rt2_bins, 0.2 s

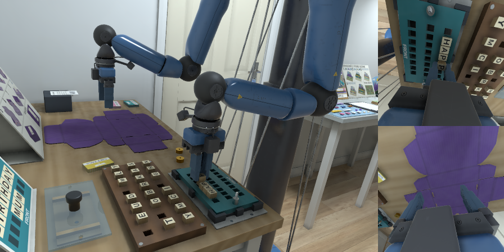R 475 -283 111, 0 0 -100, 0 -100 0, 94. L 332 173 33, 0 0 -100, 100 2 0, 19. Base. Camera 663 676 369, -47 -82 -33, -88 46 9

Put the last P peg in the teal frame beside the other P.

0 128 128 128 128 128 128 0 128 128 120 128 128 128 255 128 128 128
